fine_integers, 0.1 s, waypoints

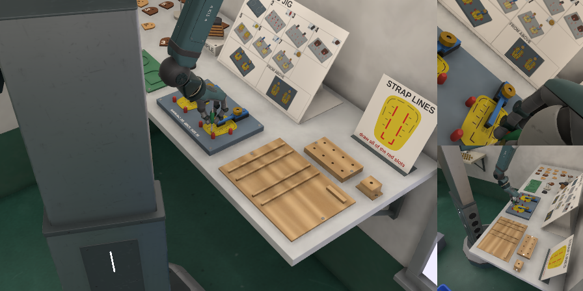R 187 -303 893, 0 0 -100, 34 -94 0, 2, tips 15 38 124, 24 53 125, 6 57 125. Base. Camera -922 -91 1823, 72 -15 -67, -19 -98 2
18668,-30321,89330,-30919,-5470,7,188,1524,3783,12415,2399,5260,12520,555,5683,12520,0,0,0

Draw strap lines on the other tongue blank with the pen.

18426,-29976,89321,-30907,-5520,36,0,1439,4421,12213,2302,5058,12427,567,5064,12198,-8,-1,-4
